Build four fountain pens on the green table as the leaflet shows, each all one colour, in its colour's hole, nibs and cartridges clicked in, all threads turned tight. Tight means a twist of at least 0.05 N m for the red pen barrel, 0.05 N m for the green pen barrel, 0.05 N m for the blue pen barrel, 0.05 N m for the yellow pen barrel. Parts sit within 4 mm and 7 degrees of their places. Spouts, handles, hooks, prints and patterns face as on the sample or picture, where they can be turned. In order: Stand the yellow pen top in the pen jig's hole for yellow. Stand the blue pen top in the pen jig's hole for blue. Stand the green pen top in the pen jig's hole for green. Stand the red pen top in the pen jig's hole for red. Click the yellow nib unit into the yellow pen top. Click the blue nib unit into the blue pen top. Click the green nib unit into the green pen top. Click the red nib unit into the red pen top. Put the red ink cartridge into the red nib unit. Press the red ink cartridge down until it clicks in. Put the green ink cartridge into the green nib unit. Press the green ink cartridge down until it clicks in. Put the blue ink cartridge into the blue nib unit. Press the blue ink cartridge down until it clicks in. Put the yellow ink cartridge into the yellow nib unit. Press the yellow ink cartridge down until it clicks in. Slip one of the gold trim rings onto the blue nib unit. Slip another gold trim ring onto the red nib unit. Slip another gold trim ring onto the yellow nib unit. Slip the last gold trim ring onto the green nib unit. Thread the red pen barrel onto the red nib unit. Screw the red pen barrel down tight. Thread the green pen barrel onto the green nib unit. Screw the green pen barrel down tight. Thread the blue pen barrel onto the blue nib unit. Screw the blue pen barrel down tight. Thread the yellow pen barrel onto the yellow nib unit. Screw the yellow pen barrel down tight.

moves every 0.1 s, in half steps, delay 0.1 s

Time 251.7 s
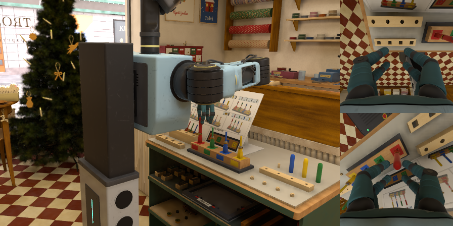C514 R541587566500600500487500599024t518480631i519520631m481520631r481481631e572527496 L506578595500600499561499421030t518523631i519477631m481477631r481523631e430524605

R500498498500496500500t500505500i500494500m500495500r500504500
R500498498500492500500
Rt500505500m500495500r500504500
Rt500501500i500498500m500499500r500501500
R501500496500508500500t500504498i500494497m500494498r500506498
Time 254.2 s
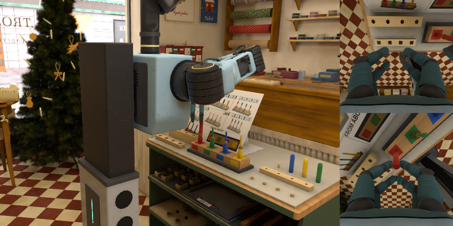C514 R532587567500600500469500405010t518487630i519513631m481506628r481493628e566518500 L506578595500600499561499421030t518523631i519477631m481477631r481523631e430524605

R514498514500648498500
R519498511500648498500
R521498505500650500500
R524498500500650500500
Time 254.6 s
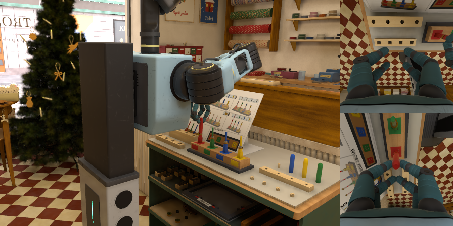C514 R535587570500600500407500462010t518487630i519513631m481506628r481493628e564516501 L506578595500600499561499421030t518523631i519477631m481477631r481523631e430524605

R523498495500648500500
R522498491500648500500e497474493
R520500487500640500500
R514498490500602498500
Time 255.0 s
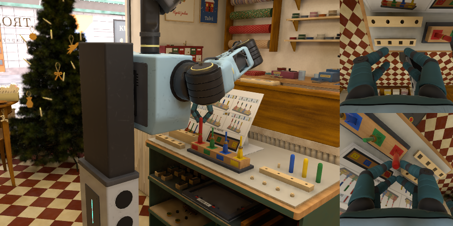C514 R539587570500600500411500546010t518487630i519513631m481506628r481493628e564512499 L506578595500600499561499421030t518523631i519477631m481477631r481523631e430524605

hold
hold
R501498496t500505498i500490496m500499499r500502499
Rt500503500i500494498m500502501r500498501
